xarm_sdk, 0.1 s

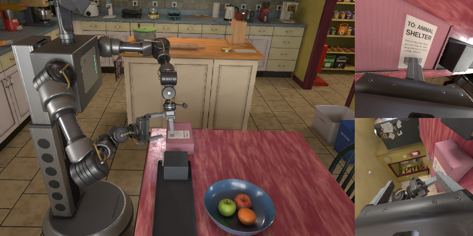R 475 -117 183, 85 53 -7, -5 -5 -100, 110. L 527 -1 79, 12 -37 -92, 3 -93 38, 0. Base. Camera 553 -1214 832, 0 88 -48, 100 2 3
right.set_servo_cartesian([475.1, -116.9, 183.4, -94.1, -0.9, -58.1])
right.set_gripper_position(848)
left.set_servo_cartesian([527.1, -1.4, 78.5, 157.7, -5.9, 4.1])
left.set_gripper_position(0)
base.move(0.0, 0.0, 0.0)

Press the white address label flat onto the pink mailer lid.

right.set_servo_cartesian([475.9, -117.0, 183.0, -94.2, -0.9, -58.0])
left.set_servo_cartesian([527.7, -0.5, 77.3, 158.0, -5.8, 4.1])
base.move(0.1, 0.0, 0.0)
